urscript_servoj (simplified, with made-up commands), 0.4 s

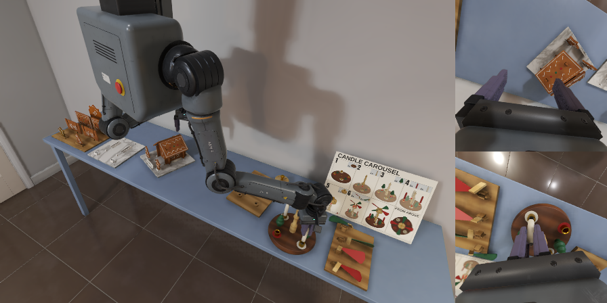R joints 3 6 46 76 -13 -81 -81, 329 -546 902, 0 0 -100, -73 68 0, 15. L joints -20 -5 0 122 -19 -104 46, 310 205 1040, 0 0 -100, -48 88 0, 94. Torso joints 685. Base. Camera -362 -747 1755, 58 56 -59, 71 -70 4
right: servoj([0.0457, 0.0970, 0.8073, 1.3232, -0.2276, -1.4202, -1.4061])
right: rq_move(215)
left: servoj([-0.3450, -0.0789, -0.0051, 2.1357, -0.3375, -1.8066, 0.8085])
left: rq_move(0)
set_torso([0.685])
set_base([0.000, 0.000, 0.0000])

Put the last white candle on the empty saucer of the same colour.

right: servoj([0.0450, 0.0975, 0.8040, 1.3163, -0.2264, -1.4130, -1.4046])
right: rq_move(255)
set_base([0.000, 0.000, -0.0001])
